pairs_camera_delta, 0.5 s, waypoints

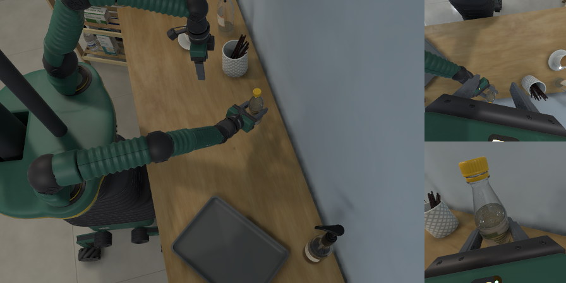R 186 -142 1528, 63 -45 63, 74 58 -33, 57. L -32 -255 1275, 5 43 90, 10 -90 43, 77. Camera 2172, -6 -43 -90

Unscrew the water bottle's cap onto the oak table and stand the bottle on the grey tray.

R: position x=-55 y=+27 z=-27 rotation rx=+0.0 ry=+0.1 rz=+0.2 grip=-4 | L: position x=+41 y=+42 z=+6 rotation rx=+2.7 ry=+20.2 rz=+41.1 grip=-18
